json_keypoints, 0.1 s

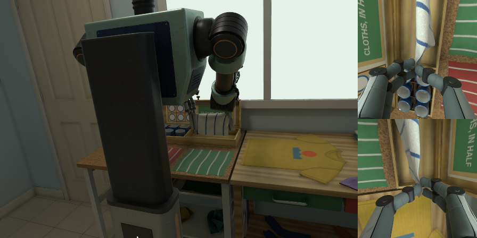R 647 -98 185, 22 14 -97, 98 1 22, 0, tips 0 -1 142, 12 13 145, -12 15 145. L 646 110 185, 21 -14 -97, -98 -1 -22, 0, tips 0 4 142, 12 -12 144, -12 -8 146. Base. Camera -658 -391 599, 87 39 -30, 38 -92 -10
{"right": {"points": [621.2, -115.4, 301.3, 637.3, -98.3, 183.2, 656.8, -98.2, 187.6], "thumb": [0.0, -1.3, 142.2], "index": [11.5, 12.6, 145.5], "middle": [-11.5, 15.4, 145.4]}, "left": {"points": [620.2, 126.6, 301.3, 636.2, 109.8, 183.1, 655.7, 109.9, 187.4], "thumb": [0.0, 4.3, 142.2], "index": [11.5, -11.8, 144.3], "middle": [-11.5, -8.4, 145.7]}, "base": [0.0, 0.0, 0.000]}

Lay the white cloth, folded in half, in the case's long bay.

{"right": {"points": [632.0, -111.2, 297.1, 655.4, -98.1, 179.7, 674.6, -98.0, 185.3], "thumb": [0.0, 15.8, 131.9], "index": [11.5, -4.2, 138.3], "middle": [-11.5, -0.4, 139.1]}, "left": {"points": [630.0, 123.5, 297.6, 653.1, 110.1, 180.2, 672.3, 110.3, 185.6], "thumb": [0.0, -12.2, 132.7], "index": [11.5, -0.1, 139.1], "middle": [-11.5, 10.0, 137.0]}}
